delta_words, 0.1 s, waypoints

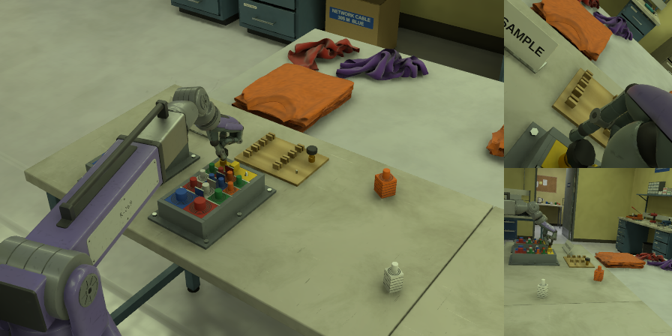R -104 1014 1511, 0 100 0, 62 0 78, 0, tips 0 35 122, 30 61 122, 6 35 80, -8 30 75, -17 31 65. Base. Camera 1115, -2 58 82, 100 3 0

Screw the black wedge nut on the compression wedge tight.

R right 0 cw 1t511504498i492495498m500500500r500500499l500500500 B500500500
